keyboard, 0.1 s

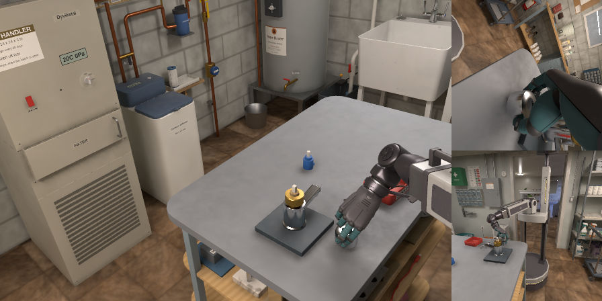R 254 762 772, -31 92 25, -61 1 -79, 51, tips 16 14 122, 24 81 123, 6 80 123, -8 29 65, -17 31 56. Camera 1678, -5 53 85, 100 9 0

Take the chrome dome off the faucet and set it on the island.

> f1 s1 x14 thumb 0 -10 2 index 1 3 1 middle 0 5 1
